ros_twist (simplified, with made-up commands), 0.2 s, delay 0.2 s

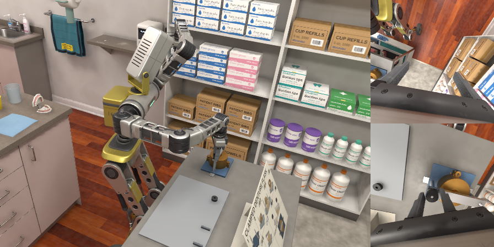R 477 -64 115, 0 0 -100, -30 95 0, 37. L 131 465 402, 0 0 -100, 0 100 0, 110. Base. Camera 540 -1333 1052, -16 84 -52, 97 22 7

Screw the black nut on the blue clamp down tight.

right_twist: {linear: {x: 0.000, y: 0.000, z: 0.000}, angular: {x: 0.00, y: 0.00, z: 0.02}}
right_gripper: {position: 0.037}
left_twist: {linear: {x: 0.000, y: 0.000, z: 0.000}, angular: {x: 0.00, y: 0.00, z: 0.00}}
left_gripper: {position: 0.110}
cmd_vel: {linear: {x: 0.000, y: 0.000}, angular: {z: 0.00}}
